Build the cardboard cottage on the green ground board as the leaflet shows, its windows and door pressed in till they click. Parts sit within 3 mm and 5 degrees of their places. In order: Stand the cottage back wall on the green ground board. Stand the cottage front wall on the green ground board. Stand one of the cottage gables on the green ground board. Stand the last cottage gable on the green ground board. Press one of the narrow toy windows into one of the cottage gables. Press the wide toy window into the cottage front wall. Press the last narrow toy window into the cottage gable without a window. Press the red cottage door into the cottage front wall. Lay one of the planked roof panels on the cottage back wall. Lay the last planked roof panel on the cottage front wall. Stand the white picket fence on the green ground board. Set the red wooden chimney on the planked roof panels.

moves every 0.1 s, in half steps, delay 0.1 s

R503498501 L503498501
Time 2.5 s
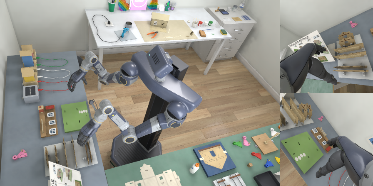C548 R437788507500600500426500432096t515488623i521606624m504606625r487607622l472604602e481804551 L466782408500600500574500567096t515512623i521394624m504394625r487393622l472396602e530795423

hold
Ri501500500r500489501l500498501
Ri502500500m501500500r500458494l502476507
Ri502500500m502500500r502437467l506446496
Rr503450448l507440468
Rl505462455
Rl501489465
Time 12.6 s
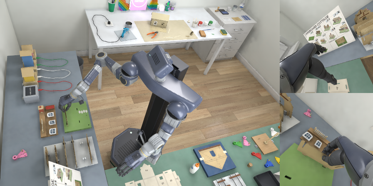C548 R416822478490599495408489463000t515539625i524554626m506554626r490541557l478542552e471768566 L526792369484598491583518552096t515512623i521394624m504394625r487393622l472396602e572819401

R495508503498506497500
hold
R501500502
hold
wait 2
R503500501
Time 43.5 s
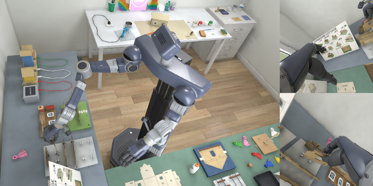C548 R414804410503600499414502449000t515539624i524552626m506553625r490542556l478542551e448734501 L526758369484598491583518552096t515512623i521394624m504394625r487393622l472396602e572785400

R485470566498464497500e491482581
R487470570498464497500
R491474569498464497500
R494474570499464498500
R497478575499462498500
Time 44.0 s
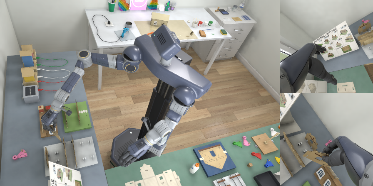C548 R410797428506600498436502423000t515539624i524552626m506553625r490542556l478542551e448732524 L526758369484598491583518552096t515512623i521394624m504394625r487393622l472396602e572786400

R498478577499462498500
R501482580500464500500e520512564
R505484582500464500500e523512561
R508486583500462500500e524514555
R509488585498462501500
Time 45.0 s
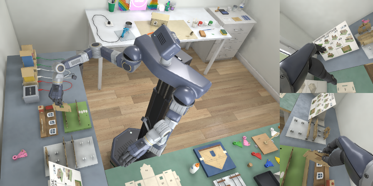C548 R414790475504600500499500400000t515539624i524552626m506553625r490542556l478542551e464739556 L526758369484598491583518552096t515512623i521394624m504394625r487393622l472396602e572785400

R522500596499464503500
R521500585500468504500
R520502572502474503500
R517510559503478501500
R515520547500484500500e513502511
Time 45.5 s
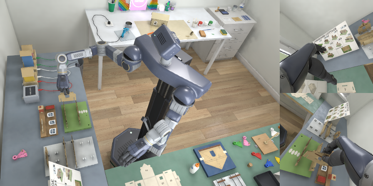C548 R419791496500600500526499404000t515539624i524552626m506553625r490542556l478542551e472741564 L526758369484598491583518552096t515512623i521394624m504394625r487393622l472396602e572786400

R512530530500490500500
R506536515503494501500
R503524505
hold
hold
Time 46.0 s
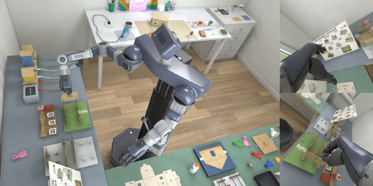C548 R420798501500600500531500405000t515539624i524552626m506553625r490542556l478542551e473743564 L526758369484598491583518552096t515512623i521394624m504394625r487393622l472396602e572785400

hold
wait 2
R503498498
R503498498498500501500
hold
R504498500
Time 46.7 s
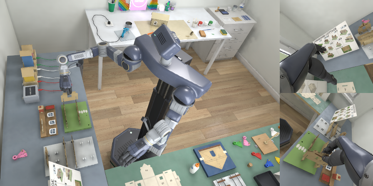C548 R420798500500600500531500405000t515539624i524552626m506553625r490542556l478542551e473743565 L526758369484598491583518552096t515512623i521394624m504394625r487393622l472396602e572785400

hold
R503498501
R501498502496502498500
R499498503495504496500
R498498504495506496500
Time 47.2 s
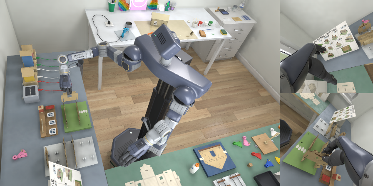C548 R420798501502600498530497405000t515539624i524552626m506553625r490542556l478542551e474744564 L526758369484598491583518552096t515512623i521394624m504394625r487393622l472396602e572785400

R497498502494504497500
hold
hold
hold
R503504501
R503510501501502502500
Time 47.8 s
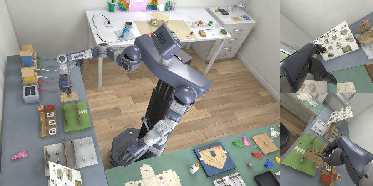C548 R420798501503600495528494404000t515539624i524552626m506553625r490542556l478542551e474745564 L526758369484598491583518552096t515512623i521394624m504394625r487393622l472396602e572785400

R502508499
hold
hold
hold
R503500501
R503504501
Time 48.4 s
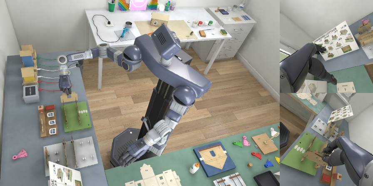C548 R419799501503600495527495404000t515539624i524552626m506553625r490542556l478542551e474746564 L526758369484598491583518552096t515512623i521394624m504394625r487393622l472396602e572785400

R503510501
R503510501
R503510498
R503510498
R504510500
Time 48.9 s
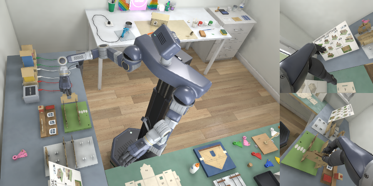C548 R419803501503600495527495404000t515539624i524552626m506553625r490542556l478542551e474748563 L526758369484598491583518552096t515512623i521394624m504394625r487393622l472396602e572785400

R503510501
R503508501
R503508501e497498499
R503510501
R502510499
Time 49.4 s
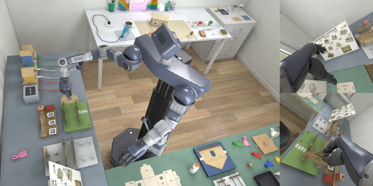C548 R419806501503600495528495404000t515539624i524552626m506553625r490542556l478542551e474748563 L526758369484598491583518552096t515512623i521394624m504394625r487393622l472396602e572786400

R502510499
R503508501
R503508501
R504510500
R504510500
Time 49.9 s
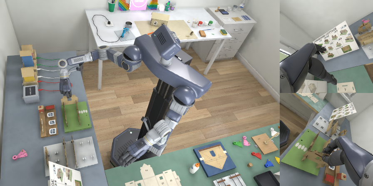C548 R419809501503600495527495404000t515539624i524552626m506553625r490542556l478542551e475750562 L526758369484598491583518552096t515512623i521394624m504394625r487393622l472396602e572785400

R503510501
R502510499
R502510499
R503508501
hold
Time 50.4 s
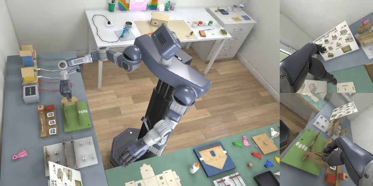C548 R419812501503600495527495404000t515539624i524552626m506553625r490542556l478542551e475752562 L526758369484598491583518552096t515512623i521394624m504394625r487393622l472396602e572785400

hold
R503500501
R502508499
R502518499
R502526499
R502528499499500498500e494506490
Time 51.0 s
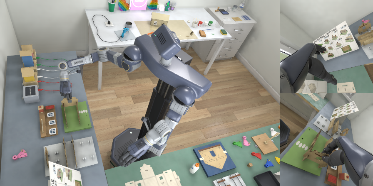C548 R419815501503600495527495404000t515539624i524552626m506553625r490542556l478542551e475753560 L526758369484598491583518552096t515512623i521394624m504394625r487393622l472396602e572785400

R502524499
R503518501
R503510501
R503502501
hold
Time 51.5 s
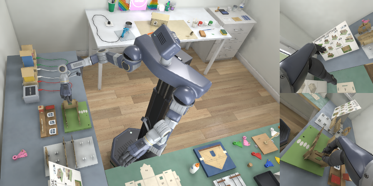C548 R419820501504600495527494404000t515539624i524552626m506553625r490542556l478542551e474755559 L526758369484598491583518552096t515512623i521394624m504394625r487393622l472396602e572785400

hold
Rt501508498i499495498m500498499r500501500
Rt500503499i500498499m500499499
Rt500499500i500501500m500501500r500499500
Rt500498500i500502500m500502500r500499500
Rt500497500i500503500m500503500
Rt500496500i500504500m500504500
Rt500494500i500509500m500507500r500500503l501498503
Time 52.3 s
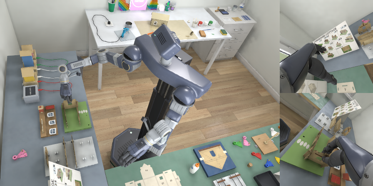C548 R419820501503600495527494404005t515536624i524555626m506556625r490542556l478542551e474755559 L526758369484598491583518552096t515512623i521394624m504394625r487393622l472396602e572785400

Rt500496500i500507500r500499504l500499503
Rr500499507l501498506
Rl500499504
Rr500499504
Rr500500502l500500502
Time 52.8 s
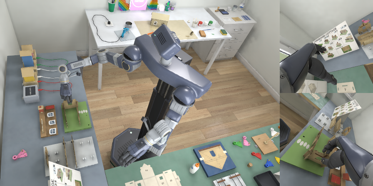C548 R419820501504600495527494404016t515531624i524563626m506563625r490541563l478540557e474755559 L526758369484598491583518552096t515512623i521394624m504394625r487393622l472396602e572785400

Rr500500502
hold
Rl501500501
R502496499
R502480499
R503462501
R503444501
